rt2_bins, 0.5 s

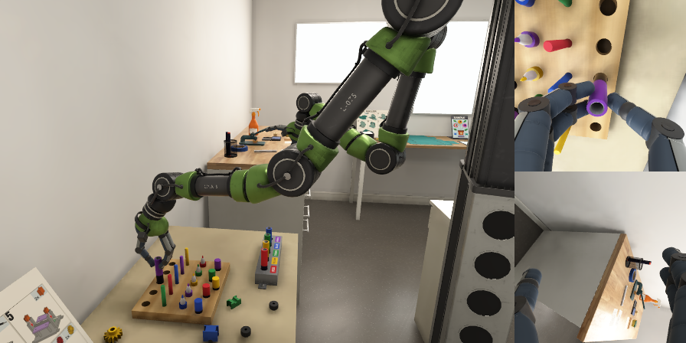R 569 -374 320, 80 -25 -54, 52 -16 84, 126, tips 0 -75 146, 12 74 147, -12 74 147. L 676 257 89, -6 -2 -100, 94 32 -6, 12, tips 0 15 145, 12 -15 147, -12 -14 146. Base. Camera 73 889 594, 40 -87 -28, -91 -42 0

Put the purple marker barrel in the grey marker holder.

0 128 128 128 128 128 128 0 128 128 128 128 128 128 128 128 128 113 100 192 128 128 128 255 128 128 128 128 128 128 128 128 128 128 128 128
